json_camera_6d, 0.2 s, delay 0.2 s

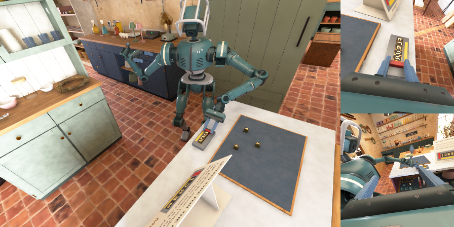R -173 -403 1100, 86 31 -41, -51 62 -60, 110. L 225 98 904, -45 89 -9, -76 -33 55, 37. Base. Camera 1516, -11 -76 -64
{"right": {"position": [-0.173, -0.403, 1.100], "rotation": [-0.068, -0.722, -0.689, -0.513, 0.617, -0.596], "gripper": 0.110}, "left": {"position": [0.225, 0.098, 0.904], "rotation": [-0.459, -0.322, -0.828, -0.764, -0.333, 0.553], "gripper": 0.037}, "base": [0.000, 0.000, 0.000]}

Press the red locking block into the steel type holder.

{"right": {"position": [-0.173, -0.402, 1.099], "rotation": [-0.067, -0.721, -0.690, -0.513, 0.618, -0.596], "gripper": 0.110}, "left": {"position": [0.227, 0.110, 0.915], "rotation": [-0.461, -0.311, -0.831, -0.765, -0.337, 0.550], "gripper": 0.028}, "base": [0.000, 0.000, 0.000]}
